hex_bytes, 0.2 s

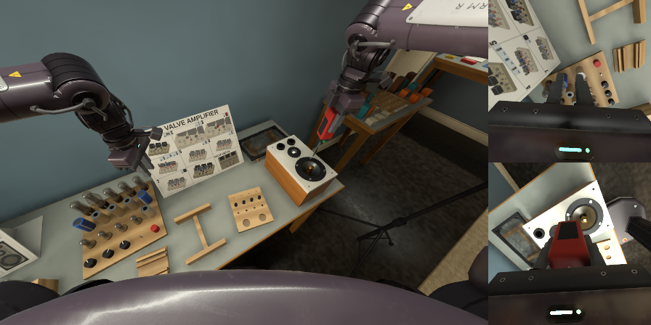R 284 349 433, -1 100 0, 9 0 -100, 42. L -302 418 295, 0 100 0, 0 0 -100, 18. Base. Head 0 52. Camera 1508, 0 79 61, 100 0 0

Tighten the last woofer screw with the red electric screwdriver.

89C94B7EF7F7803886B587FB7FE802800800800D62800800800800800
